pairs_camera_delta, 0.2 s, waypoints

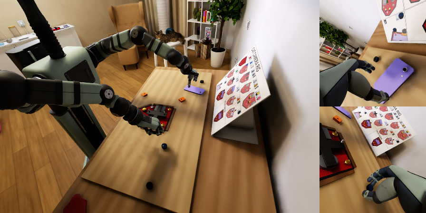R -26 114 649, 12 74 66, 99 -9 -7, 21, tips 12 22 105, 20 56 105, 5 57 106, -8 34 55. L 201 -148 924, 11 74 67, -59 59 -55, 64, tips 13 -2 105, 20 -77 105, 5 -80 105, -8 -34 55. Base. Camera 590, -11 -74 -66

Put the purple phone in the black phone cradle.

R: position x=+0 y=+0 z=+0 grip=-1 thumb thumb_x=+0 thumb_y=+0 thumb_z=+0 index index_x=+0 index_y=+0 index_z=+0 middle middle_x=+0 middle_y=+0 middle_z=+0 ring ring_x=+0 ring_y=+0 ring_z=+0 | L: position x=+2 y=+13 z=+12 rotation rx=-0.4 ry=+0.1 rz=+0.0 grip=-1 thumb thumb_x=+0 thumb_y=+0 thumb_z=+0 index index_x=+0 index_y=+0 index_z=+0 ring ring_x=+0 ring_y=+0 ring_z=+1 | base forward=+0 left=+0 turn_left=+0.0
